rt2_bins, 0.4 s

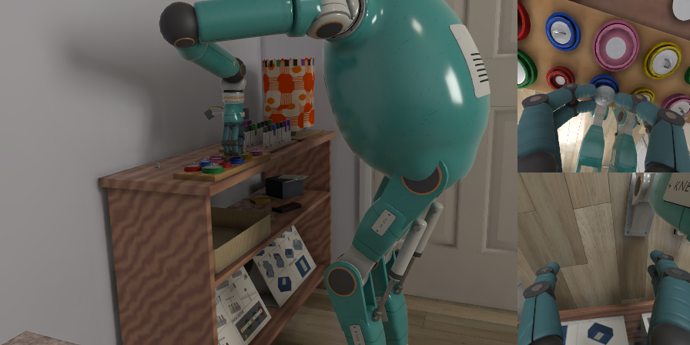R 107 -233 265, 0 1 -100, -3 100 1, 126, tips 0 -75 146, 12 74 147, -12 74 147. L 368 192 756, 0 0 -100, 33 -94 0, 22, tips 0 22 130, 12 -17 130, -12 -17 130. Base. Camera -443 1325 995, 53 -82 -20, -84 -54 -3

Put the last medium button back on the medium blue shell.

0 128 128 128 128 128 128 0 128 128 128 128 128 128 128 128 128 129 128 123 128 128 128 241 128 129 128 128 127 128 128 127 128 128 128 128
